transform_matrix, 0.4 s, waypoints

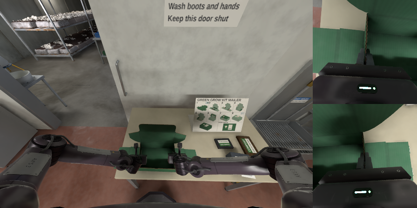R 404 -128 58, 57 0 -82, -1 -100 -1, 2. L 399 114 27, 49 -2 -87, -2 -100 0, 5. Base. Head 0 45. Camera 134 -1 819, 71 0 -71, 0 -100 0
right matrix: 0.824 -0.014 0.566 0.404 -0.015 -1.000 -0.003 -0.128 0.566 -0.006 -0.824 0.058; gripper: 0.002
left matrix: 0.871 -0.024 0.491 0.399 -0.019 -1.000 -0.015 0.114 0.491 0.004 -0.871 0.027; gripper: 0.005
base: 0.000 0.000 0.000
head: -0.002 0.781

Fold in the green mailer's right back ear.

right matrix: 0.833 -0.007 0.553 0.406 -0.005 -1.000 -0.005 -0.129 0.553 0.002 -0.833 0.053; gripper: 0.004
left matrix: 0.867 -0.027 0.498 0.397 -0.022 -1.000 -0.016 0.115 0.499 0.003 -0.867 0.022; gripper: 0.002
base: 0.000 0.000 -0.001
head: -0.001 0.782
